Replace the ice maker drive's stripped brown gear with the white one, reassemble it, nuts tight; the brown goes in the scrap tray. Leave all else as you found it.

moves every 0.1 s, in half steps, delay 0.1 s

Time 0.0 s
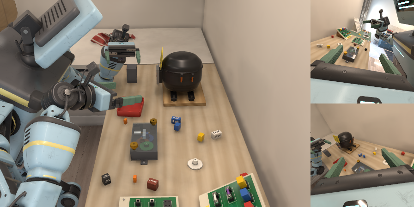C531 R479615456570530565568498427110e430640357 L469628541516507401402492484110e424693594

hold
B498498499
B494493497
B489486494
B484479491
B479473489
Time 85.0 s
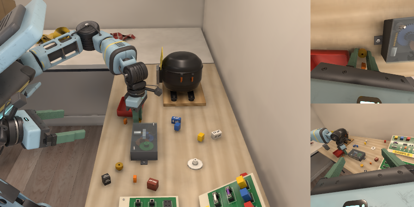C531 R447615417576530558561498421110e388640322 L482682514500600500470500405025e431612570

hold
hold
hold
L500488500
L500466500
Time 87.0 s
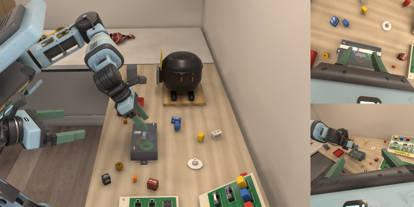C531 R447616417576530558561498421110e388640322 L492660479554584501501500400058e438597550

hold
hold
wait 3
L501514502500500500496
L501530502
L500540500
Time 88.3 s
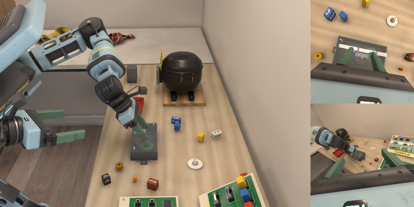C531 R447615417576530558561498421110e388640322 L492670479554584501501500400054e441602550

hold
L500498500500500500460
L500498500500500500460
L500498500500500500460
L500500500500500500490
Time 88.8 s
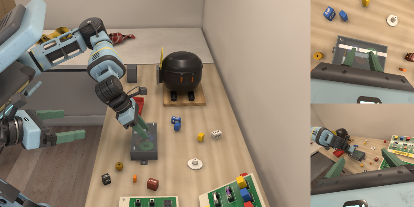C531 R447615417576530558561498421110e388640322 L492670479554584501501500400039e441603550

L500500500499500498490
L500500500500500500490
hold
hold
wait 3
L500482500e495484498
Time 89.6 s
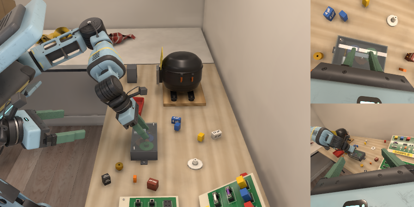C531 R447615417576530558561498421110e388640322 L492670479554584501501500400039e441603550

L499466498
L489460501
L475464504
L450478507
L428492507
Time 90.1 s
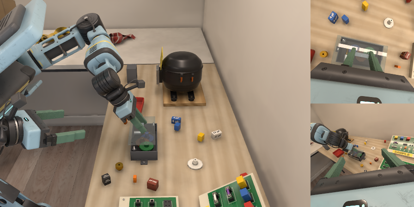C531 R447615417576530558561498421110e388640322 L489662480554584501501500400039e438598551

L411502509
L407508511e494510519
L423534507
L447562506
L472572503
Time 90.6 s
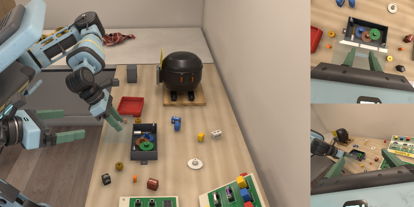C531 R447615417576529558561498421110e388640322 L469663482555584500501500400039e436599556

L491564500
L497548499e512522494
L500532500e507512492
L500516500
hold
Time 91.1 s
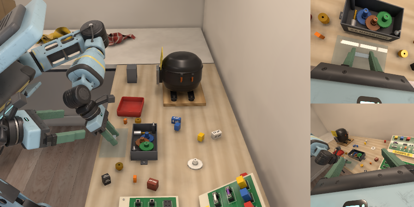C531 R447616417576530558561498421110e388640322 L464680482554584501501500400039e440607554

hold
L500500500500500500515
hold
hold
hold
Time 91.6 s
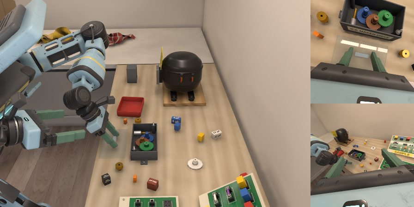C531 R447615417576530558561498421110e388640322 L464680482554584501501500400054e441607554

L500496500
L500480500
L502458499
L507436496500502500500
L517424494500508500478e478460514
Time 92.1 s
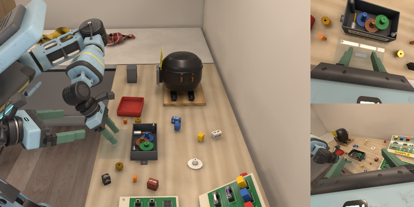C531 R447615417576530558561498421110e388640322 L464674482554584500501500400054e439605554

L545440482498522501500e480474519
L572462470498536501500e491496513
L586484466499544498500e501512506
L591496463498546496500e508520498
L583512465497544495500e512526494
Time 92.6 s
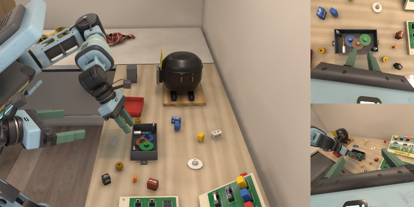C531 R447615417576529558561498421110e388640322 L478662476553584487477500403032e436601558

L571522468496538493500e515528490
L546540479498524496500e516536492
L518552491499510498500e512530494
L504548498e509524495
L499532498
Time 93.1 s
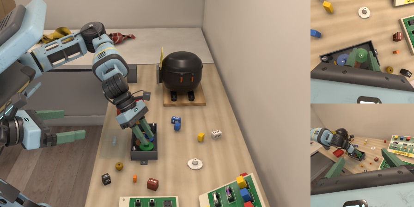C531 R447616417576530558561498421110e388640322 L494671470550582472451500413032e440608556

L497518499
L498506501500500500468
hold
L500500500
hold
